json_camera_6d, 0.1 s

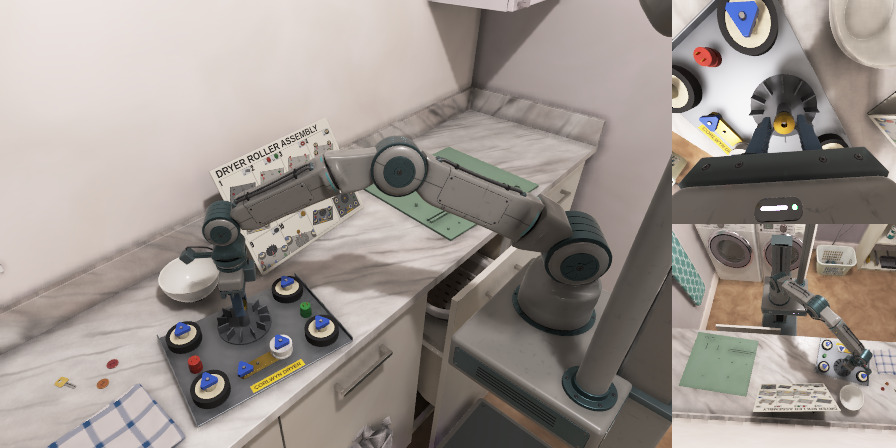R -213 178 1034, 3 80 60, -10 -59 80, 37. Base. Camera 821, -4 -81 -59
{"arm": {"position": [-0.213, 0.178, 1.034], "rotation": [-0.995, 0.084, -0.057, -0.096, -0.590, 0.801], "gripper": 0.037}, "base": [0.000, 0.000, 0.000]}

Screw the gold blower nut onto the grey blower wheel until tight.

{"arm": {"position": [-0.213, 0.178, 1.034], "rotation": [-0.995, 0.087, -0.055, -0.096, -0.589, 0.803], "gripper": 0.037}, "base": [0.000, 0.000, 0.000]}
